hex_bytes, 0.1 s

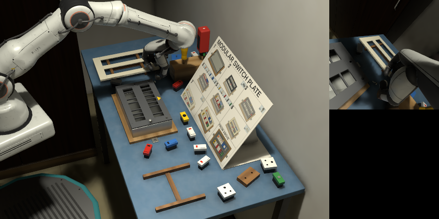R -48 1104 1448, -4 100 4, -66 -5 75, 7, tips 24 46 155, 25 88 157, 9 61 106, -14 57 94, -30 55 85. Base. Camera 1155, 0 67 74, 100 1 0

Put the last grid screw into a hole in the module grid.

8017FD82D800800800F1C800800800800800800800800800800800800800800800800800800
